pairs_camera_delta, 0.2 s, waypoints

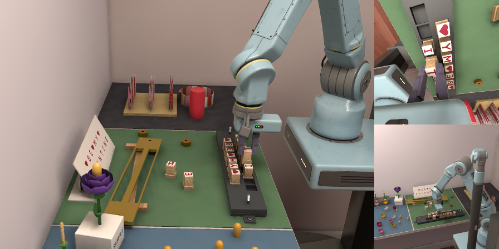R 134 59 1016, -5 91 41, -100 -3 -5, 18. Camera 540, 4 -91 -41

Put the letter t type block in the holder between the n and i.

position x=+1 y=+10 z=+4 grip=-7
